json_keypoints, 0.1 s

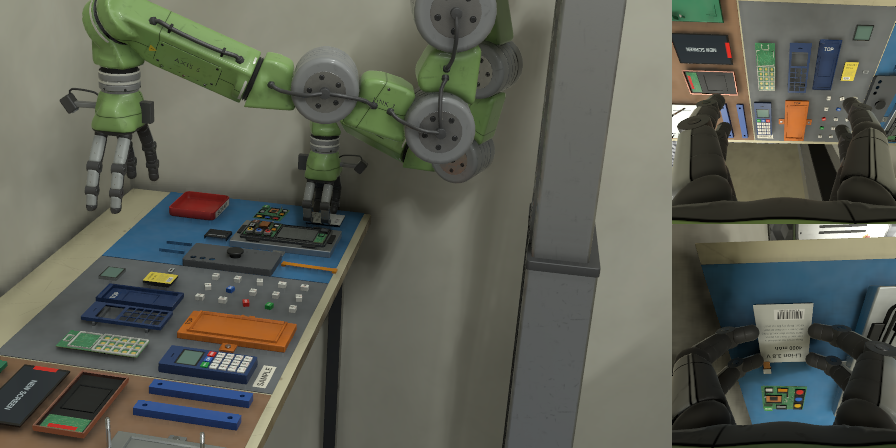R 356 -297 867, 0 1 -100, 0 100 1, 49, tips 18 -32 133, 18 32 134, -18 32 134, -18 -32 133. L 542 283 1110, 0 0 -100, 0 -100 0, 126, tips 18 74 147, 18 -74 147, -18 -74 147, -18 74 147. Base. Camera -27 1606 1616, 17 -92 -37, -98 -20 4
{"right": {"points": [355.4, -297.2, 986.6, 355.5, -331.0, 866.4, 355.8, -262.1, 866.8], "thumb": [18.4, -32.4, 133.4], "index": [18.4, 32.4, 133.7], "middle": [-18.4, 32.4, 133.8], "ring": [-18.4, -31.9, 133.2]}, "left": {"points": [542.4, 283.2, 1230.1, 542.2, 210.2, 1110.0, 542.2, 356.3, 1110.2], "thumb": [18.4, 74.0, 146.6], "index": [18.4, -74.1, 146.5], "middle": [-18.4, -74.1, 146.5], "ring": [-18.4, 74.1, 146.5]}, "base": [0.0, 0.0, 0.000]}

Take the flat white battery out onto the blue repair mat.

{"right": {"points": [355.4, -296.5, 985.1, 355.8, -323.1, 865.0, 356.1, -269.1, 865.2], "thumb": [18.4, -20.9, 129.4], "index": [18.4, 13.9, 127.3], "middle": [-18.4, 15.0, 127.9], "ring": [-18.4, -14.4, 126.7]}, "left": {"points": [542.2, 283.3, 1230.1, 541.9, 210.4, 1110.0, 541.8, 356.5, 1110.2]}}
